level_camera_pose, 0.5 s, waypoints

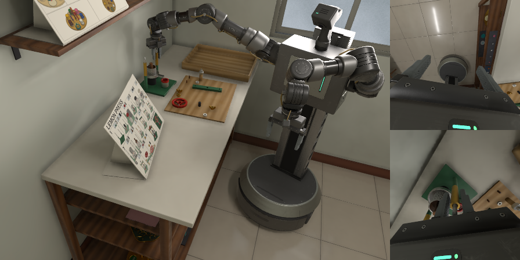R -189 846 1765, 0 100 0, 82 0 57, 26. L 380 767 931, 0 100 0, -79 0 61, 110. Base. Camera 1001, 3 62 78, 100 -5 0
R453712691500600500582500557026 L595692483500600500421500561110 B500500500

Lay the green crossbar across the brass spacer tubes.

R454690691501600500582499558026
